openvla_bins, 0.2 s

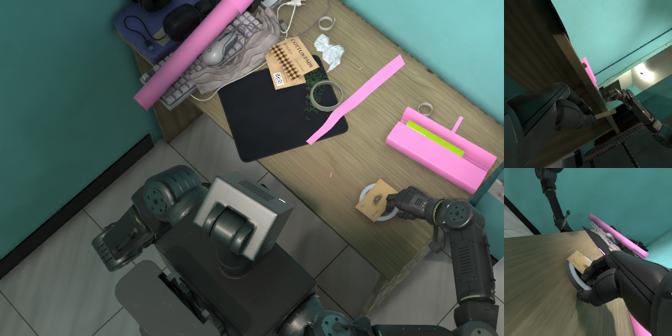R 351 105 1677, -19 24 95, -79 -61 0, 15, tips 13 25 105, 20 53 106, 5 53 106, -8 34 56, -18 33 50. L 57 103 1746, 68 52 -52, -71 66 -26, 0, tips 13 -36 105, 14 -45 106, 6 -37 58, -8 -35 51, -18 -33 47. Camera 2359, -4 -40 -92

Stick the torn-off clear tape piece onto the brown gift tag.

127 127 128 128 128 128 0 128 130 128 128 126 128 128 126 128 128 128 128 128 128 128 129 126 120 142 122 142 0 128 128 128 128 128 128 128 128 128 128 128 128 128 128 128
